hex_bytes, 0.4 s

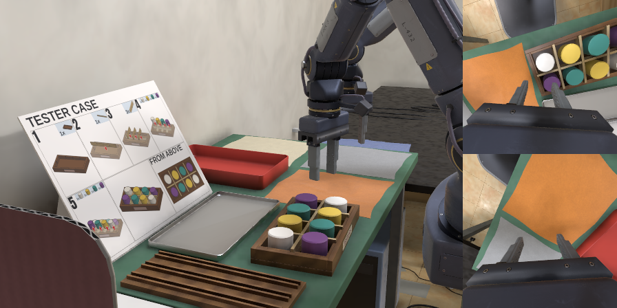R 280 370 1356, 0 100 0, -98 0 -21, 69. L 185 370 1114, 1 100 0, -71 0 -70, 48. Base. Camera 472, -1 28 96, 100 2 0

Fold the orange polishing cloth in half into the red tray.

7DB808874802806A3A71E76C78383B8097F6B9B96A800800800
